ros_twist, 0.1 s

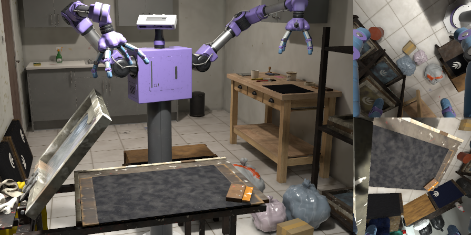R 465 -384 534, 12 27 -96, 63 73 28, 195, tips 0 -131 163, 130 0 166, 0 130 166, -130 0 166. L 433 662 578, 0 0 -100, 0 -100 0, 195, tips 0 110 179, 110 0 179, 0 -110 179, -110 0 179. Camera 2273 -979 795, -87 42 -25, 44 90 -1

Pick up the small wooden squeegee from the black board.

right_twist: {linear: {x: 0.117, y: 0.154, z: -0.022}, angular: {x: 0.58, y: -0.18, z: -0.36}}
right_gripper: {position: 0.195}
right_thumb: {thumb_x: 0.000, thumb_y: 0.000, thumb_z: 0.000}
right_index: {index_x: 0.000, index_y: 0.000, index_z: 0.000}
right_middle: {middle_x: 0.000, middle_y: 0.000, middle_z: 0.000}
right_ring: {ring_x: 0.000, ring_y: 0.000, ring_z: 0.000}
left_twist: {linear: {x: 0.000, y: 0.000, z: 0.000}, angular: {x: 0.00, y: 0.00, z: 0.00}}
left_gripper: {position: 0.195}
left_thumb: {thumb_x: 0.000, thumb_y: 0.000, thumb_z: 0.000}
left_index: {index_x: 0.000, index_y: 0.000, index_z: 0.000}
left_middle: {middle_x: 0.000, middle_y: 0.000, middle_z: 0.000}
left_ring: {ring_x: 0.000, ring_y: 0.000, ring_z: 0.000}
